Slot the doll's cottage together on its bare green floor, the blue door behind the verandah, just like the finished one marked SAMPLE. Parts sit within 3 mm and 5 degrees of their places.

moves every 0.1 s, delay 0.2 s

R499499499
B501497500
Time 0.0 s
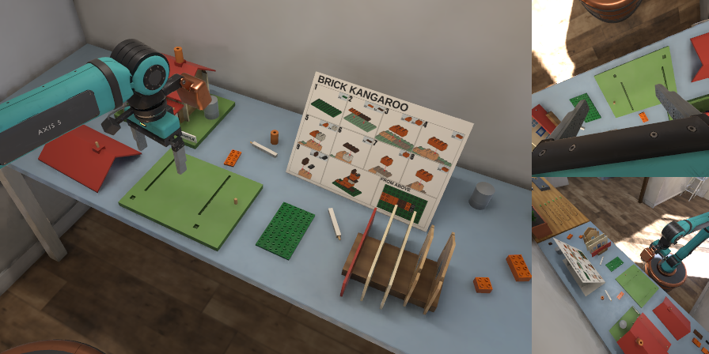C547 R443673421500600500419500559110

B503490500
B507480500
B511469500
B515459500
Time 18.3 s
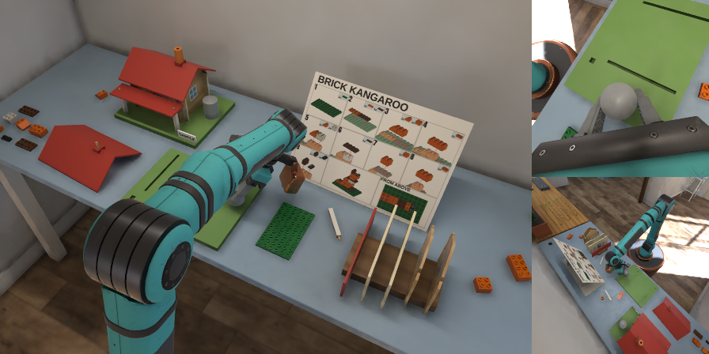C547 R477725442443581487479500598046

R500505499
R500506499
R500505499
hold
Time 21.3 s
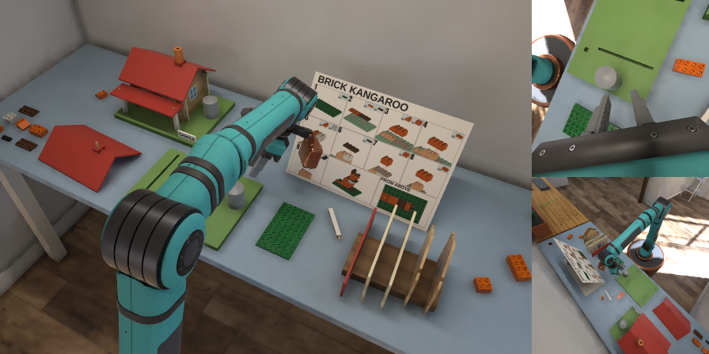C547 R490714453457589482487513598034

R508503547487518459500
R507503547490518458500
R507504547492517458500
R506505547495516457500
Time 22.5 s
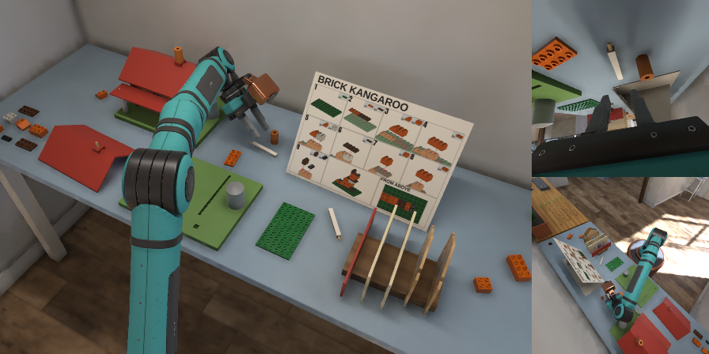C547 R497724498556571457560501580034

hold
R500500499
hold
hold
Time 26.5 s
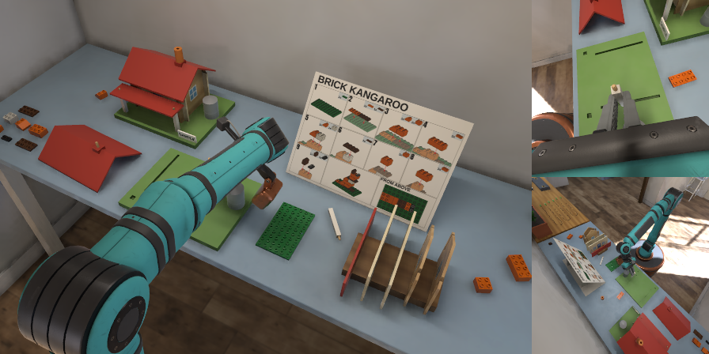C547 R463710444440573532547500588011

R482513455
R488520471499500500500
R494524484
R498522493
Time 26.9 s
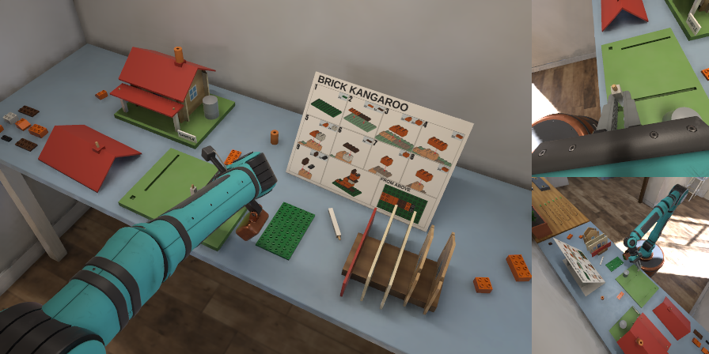C547 R455713424437570533546500589011

R499515497
R500507499
hold
R500500499
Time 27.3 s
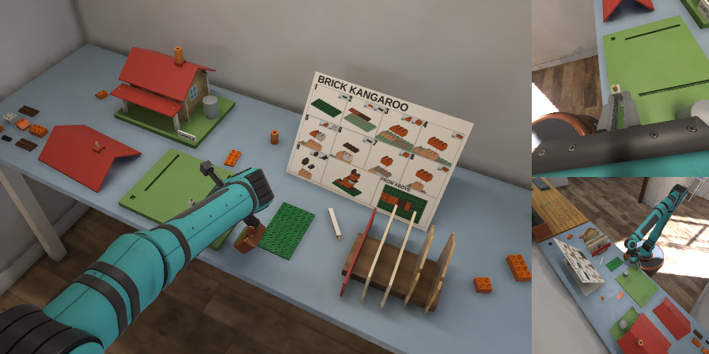C547 R454720422437570533546500589011

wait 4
R499501500
R499503500
R499504500
R500505499
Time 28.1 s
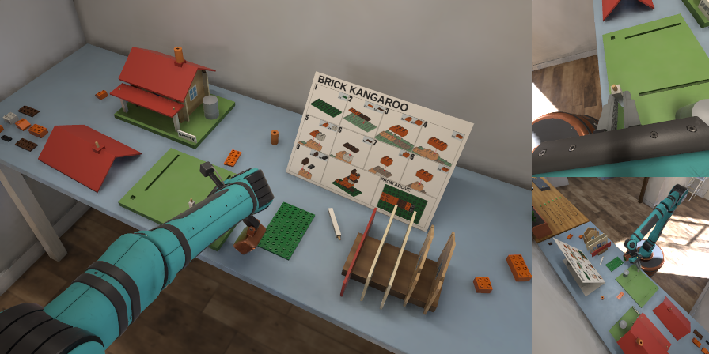C547 R454721422437571533546500589011

R500505499
R500506499
R500506499
R500506499
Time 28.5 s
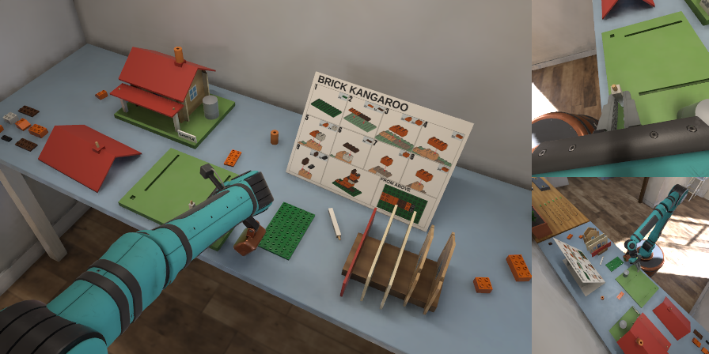C547 R454723422437571533546500589011

R500505499
R500503499
hold
R500499499
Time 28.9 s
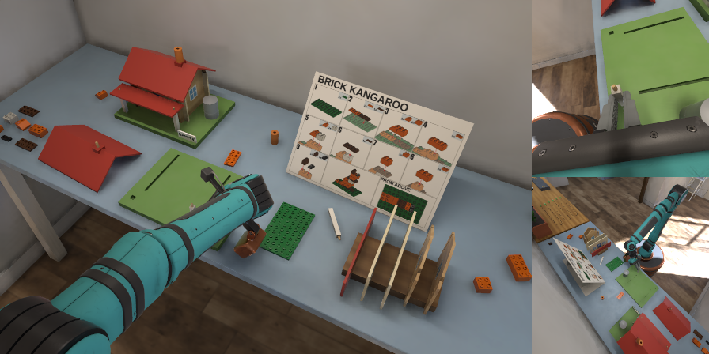C547 R454725422437571533546500589011

hold
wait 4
R500499500500500500509
R500499500500500500510
R500499500500500500506
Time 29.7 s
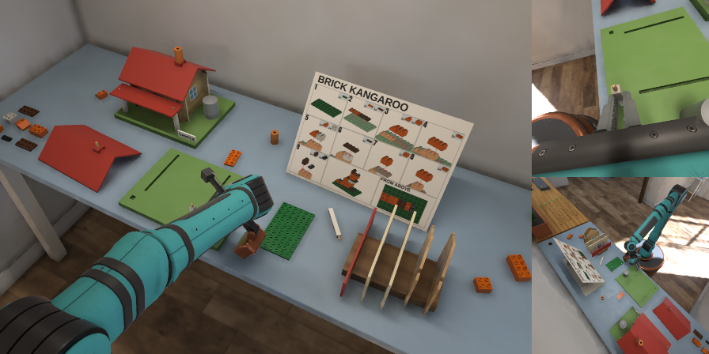C547 R454725422437570533546500589011

hold
hold
hold
hold
hold
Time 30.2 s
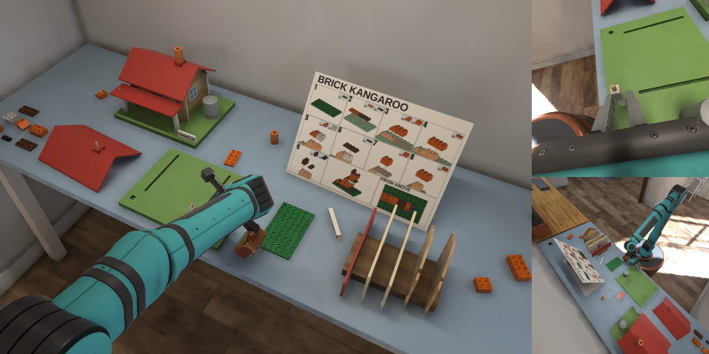C547 R454726422437570533546500589021

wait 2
R503495497500500500511
R508489494
R517481491
R525476488501498499506
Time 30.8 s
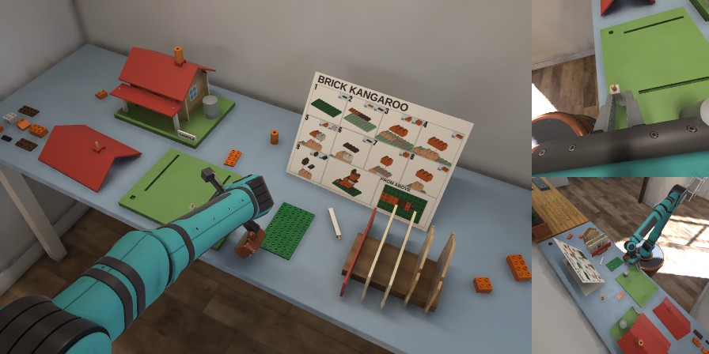C547 R455725422437570533546500589023

R538477489505493494500
R547481491510487489500
R553488494515480482500
R552493497518474478500
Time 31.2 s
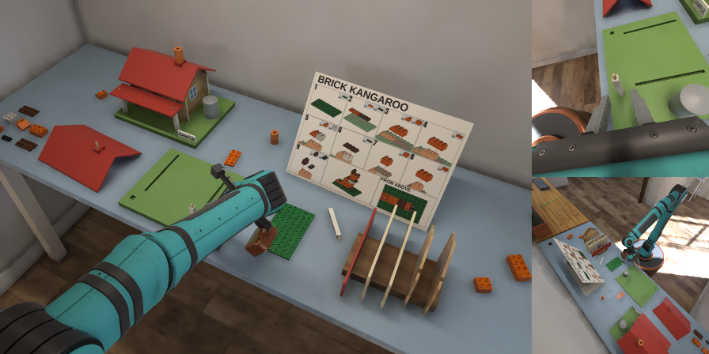C547 R463718419438571532544498590034

R550497498519469475500
R549499499518467474500
R549500499517466473500
R549500500516465473500
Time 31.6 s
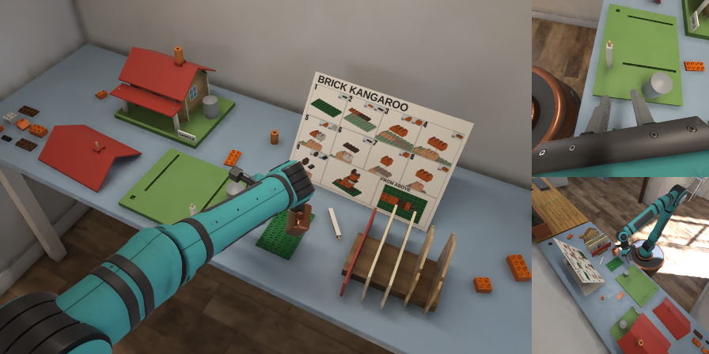C547 R482715418446579531513471595034

R550501500515464474500
R550501501513463475500
R550502500511462475500
R549502501510462475500
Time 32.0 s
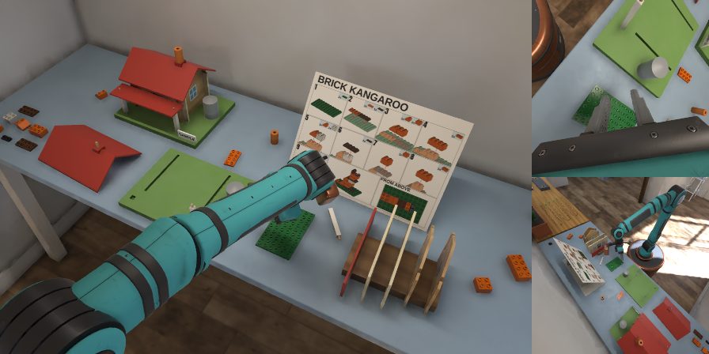C547 R500715418461588528461457581034

R549503500508461475500
R549503501507461476500
R550506501505461477500
R550507501503462478500
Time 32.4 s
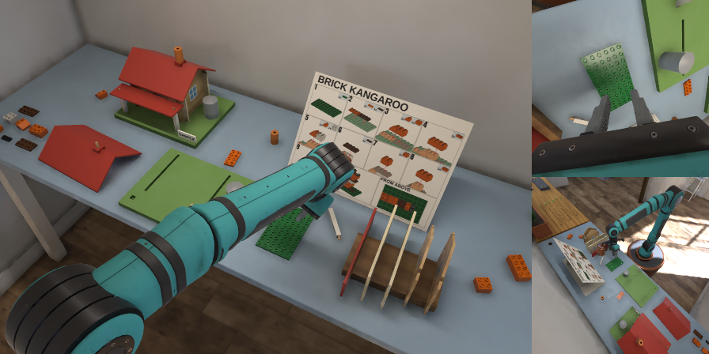C547 R518716418476594525418466547034

R550511500501466480500
R548514501500472484500
R536519501500482490500
R523523500500491495500
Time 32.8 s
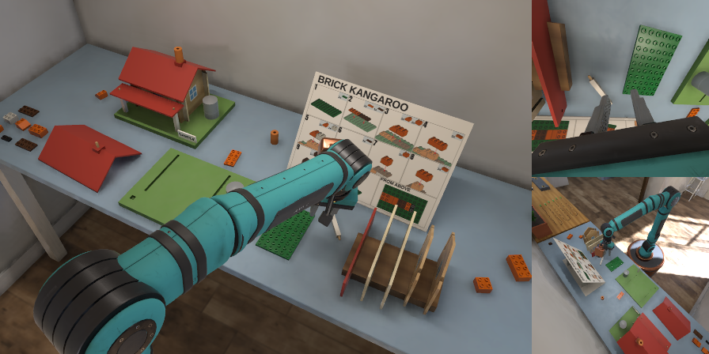C547 R536719419491597522400490501034

R510519499
R503514499
R500506500500500499500
hold
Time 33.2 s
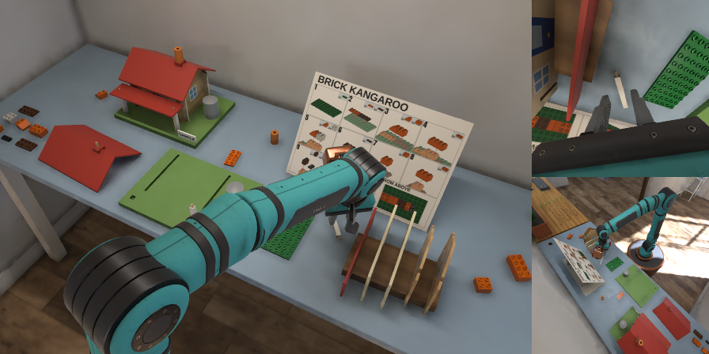C547 R546727419496598521401499484034

R499499500
hold
hold
hold
hold
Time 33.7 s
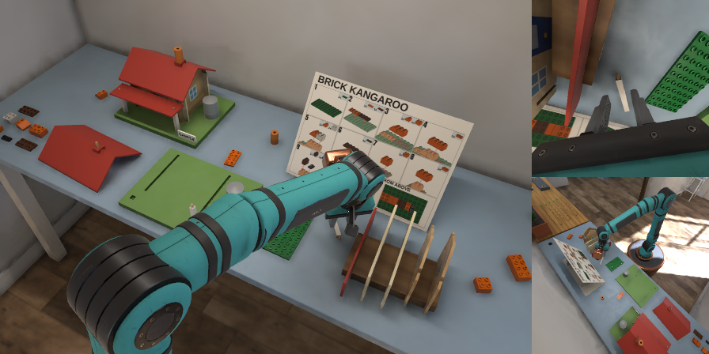C547 R546728419497598521401500484034

R498499500
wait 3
R499505499
R499513500
R499523500
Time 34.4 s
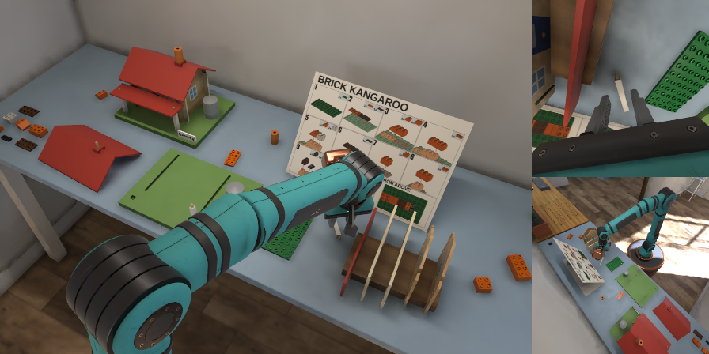C547 R546728419497598521401500484034

R500527501
R500524500
R500517500
R499507499
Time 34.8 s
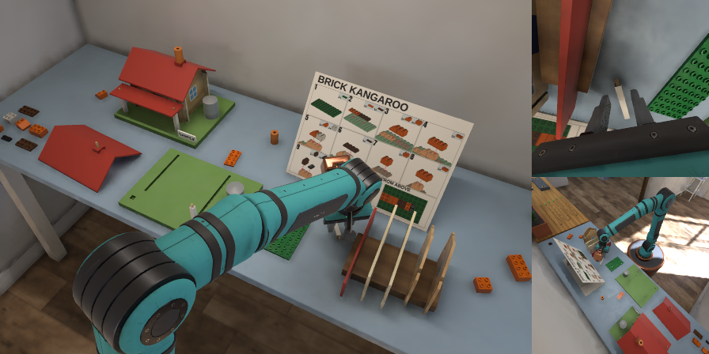C547 R546735420497598521401500484034

R499502499
hold
R499499499500500500466
hold
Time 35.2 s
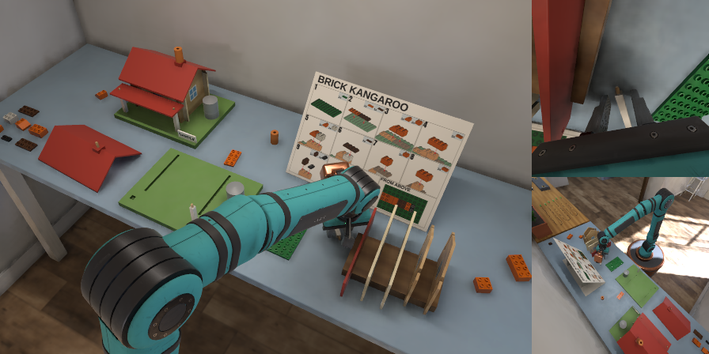C547 R546740420497598521401500484034

hold
hold
hold
hold
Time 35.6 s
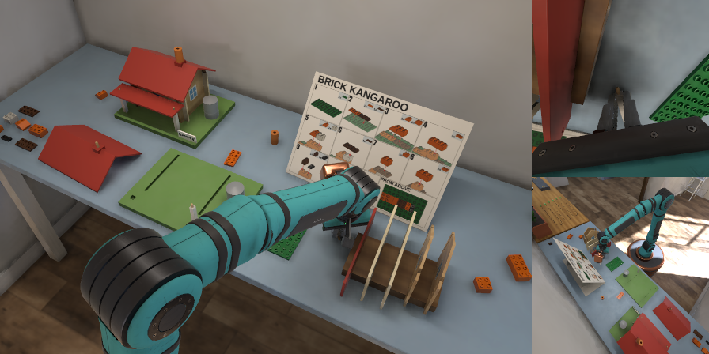C547 R546740420497598521401500484011

R500492500
R499484500
R497468500
R493456500
R480446502
R465445505
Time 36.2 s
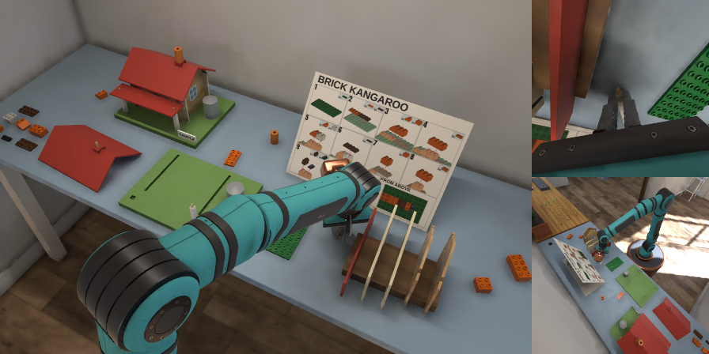C547 R546736420497598521401500484011

R447449509
R435458511
R428469512500497497500
R426477512499494493500
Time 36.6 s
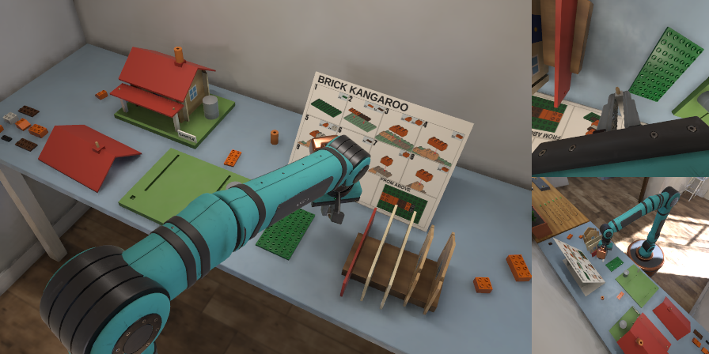C547 R535717421497598521401500484011

R431485511497486485500
R439489510494479477500
R448492508492473471500
R453493508490470469500
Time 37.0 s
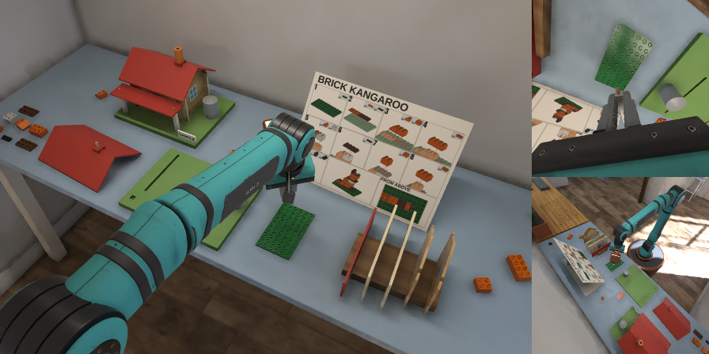C547 R510707425504598519403509477011

R456493508489467469500
R455495508488466470500
R453495509487466471500
R450495510487466472500
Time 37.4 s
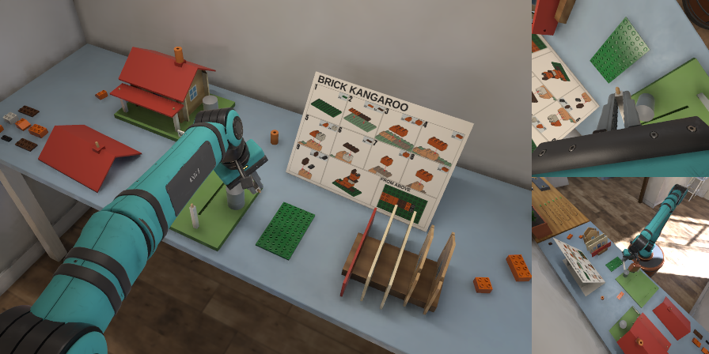C547 R492705428535592515427537443011

R448495511486465473500
R445496512486464473500
R442497513487463474500
R440497514489462474500
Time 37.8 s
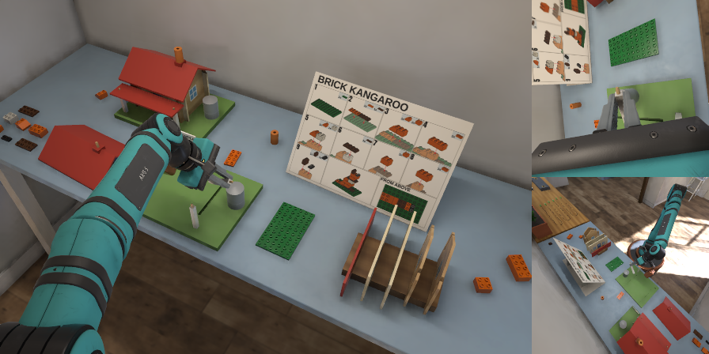C547 R474704432559578521474543414011

R438498515492461474500
R436498516494461474500
R435499516498461474500
R434500516501462473500
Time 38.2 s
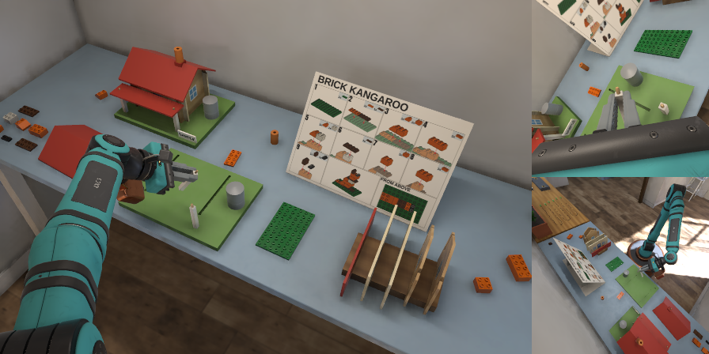C547 R453703437568560542530529409011

R433502516506465474500
R433505516508469476500
R439510513509477482500
R449514510507485488500
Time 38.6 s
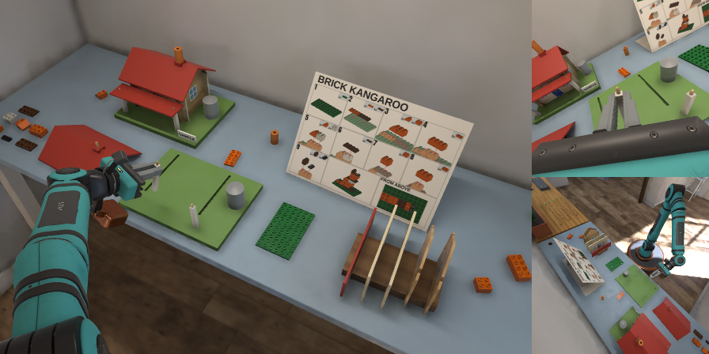C547 R429703443559538572574510434011

R467520506504492494500
R482523504502496497500
R494521500
R499515499
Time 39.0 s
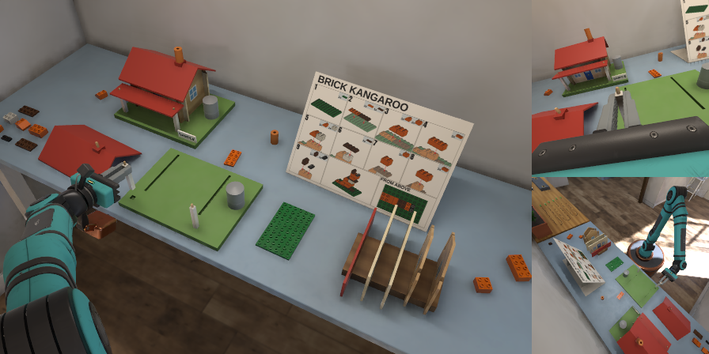C547 R409708447546521586588500453011

hold
R501502499
hold
hold
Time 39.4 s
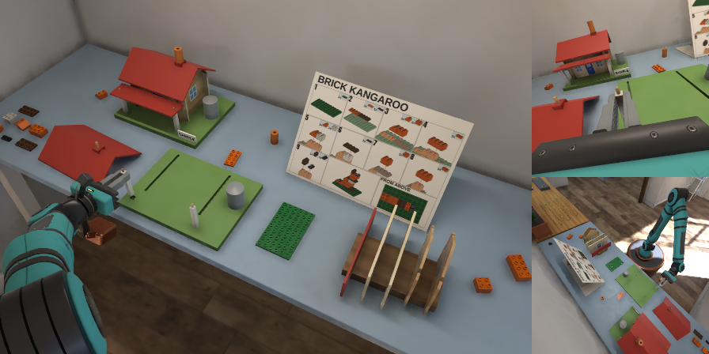C547 R408714448545520587589500454011

R500499499
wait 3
R501500498
R502502498
R502504497500500501500
R501505498
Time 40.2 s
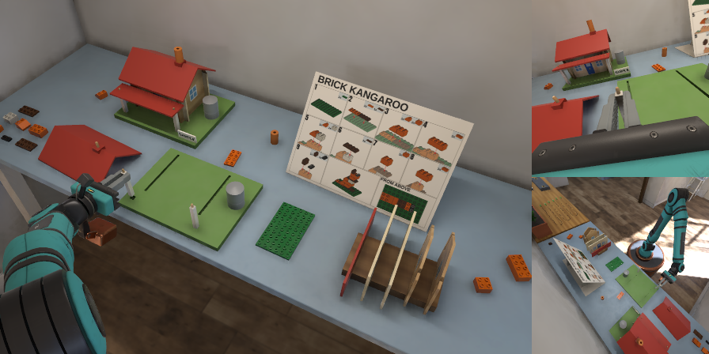C547 R408715448545520587589500454011

R500505498
R500505499
R500505499
R500506499
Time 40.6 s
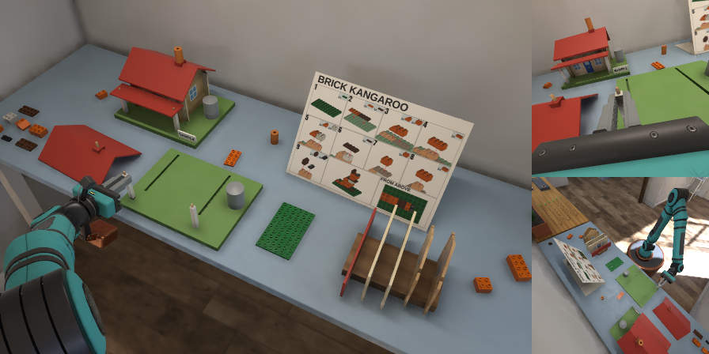C547 R408717447545521587589500454011

R500506499
R500505499
hold
R500499499
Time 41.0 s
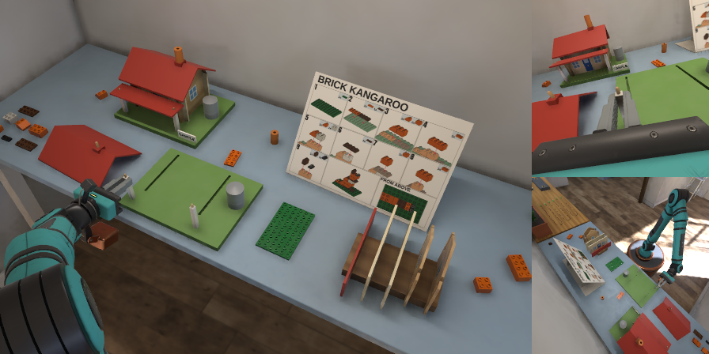C547 R408719447545521587589500454011

hold
hold
hold
hold
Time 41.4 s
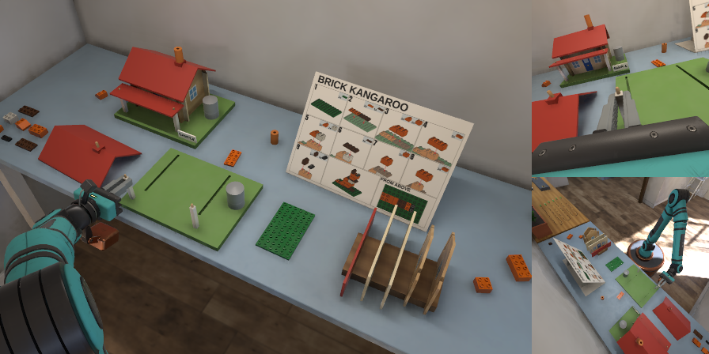C547 R408719447545521587589500454011

hold
R501499498500500500509
R501499498500500500510
R501499499500500500506
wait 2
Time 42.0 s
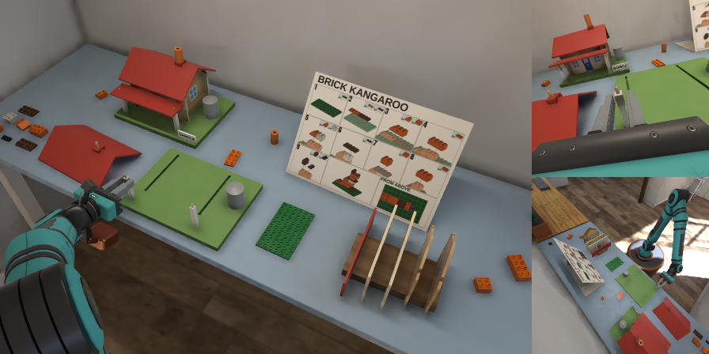C547 R408719447545521587589500454021

hold
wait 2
R497497493500500500511
R494496487
R490493477
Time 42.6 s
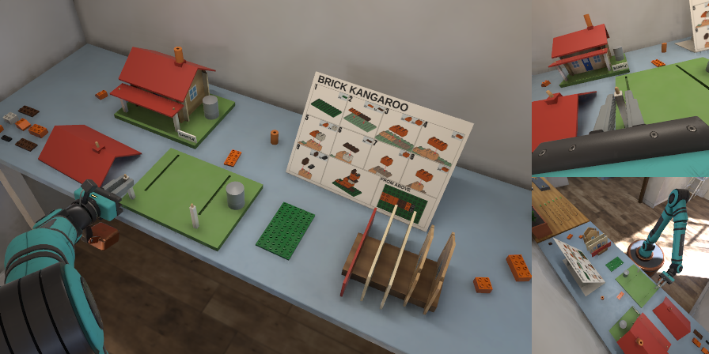C547 R408719447545521587589500454017

R489491470
R498486466500501502500
R512483467499503504500
R535477470498509510500
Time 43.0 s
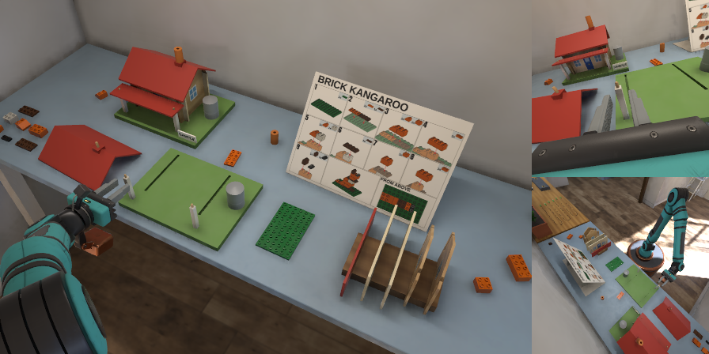C547 R405718441545521587589500454028

R552474472497514515500
R563474475497522522500
R566476477498528527500
R566479479501533530500
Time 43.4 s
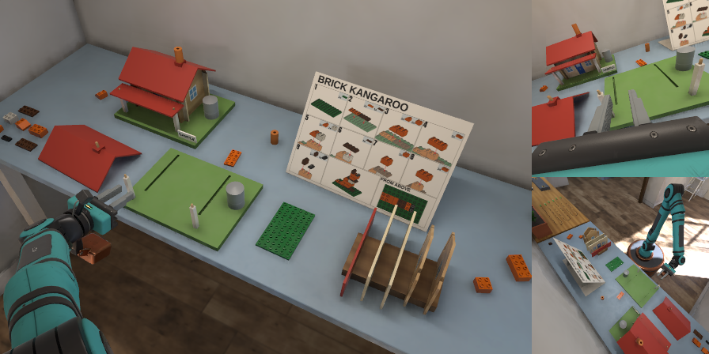C547 R415711430550528582584508446028

R566481480504535530500
R565483480506536528500
R564485480508537527500
R563486480510537526500
